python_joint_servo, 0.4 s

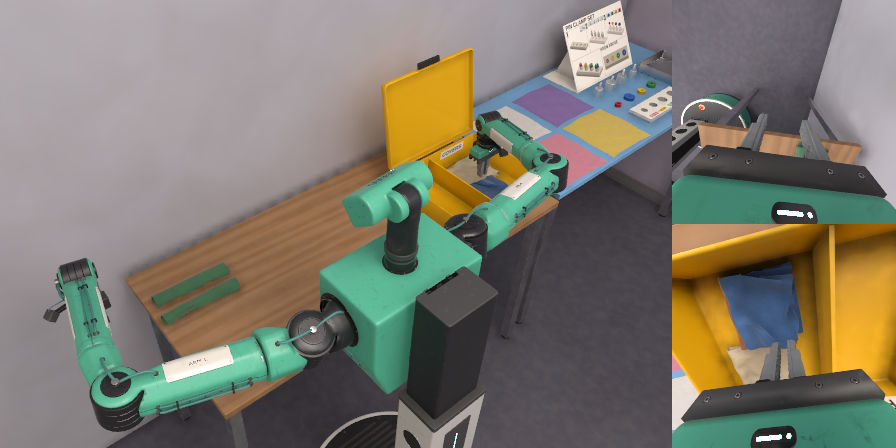R joints 82 86 -92 67 91 -81 -18, 460 -792 108, -1 -3 -100, 1 100 -3, 11. L joints 113 78 -111 92 94 -91 -78, 535 576 216, 1 0 -100, 100 -1 1, 49. Torso joints 622. Base. Camera -662 728 1519, 59 -45 -67, -62 -79 -1
right.servo_j([1.435, 1.499, -1.601, 1.172, 1.597, -1.409, -0.314])
right.gripper.move(0.011)
left.servo_j([1.975, 1.367, -1.939, 1.602, 1.646, -1.583, -1.362])
left.gripper.move(0.049)
torso.move(0.622)
base.move(0.000, 0.000, 0.000)

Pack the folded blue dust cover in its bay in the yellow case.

right.servo_j([1.437, 1.431, -1.716, 1.051, 1.686, -1.322, -0.382])
right.gripper.move(0.007)
left.servo_j([1.975, 1.369, -1.939, 1.603, 1.645, -1.582, -1.362])
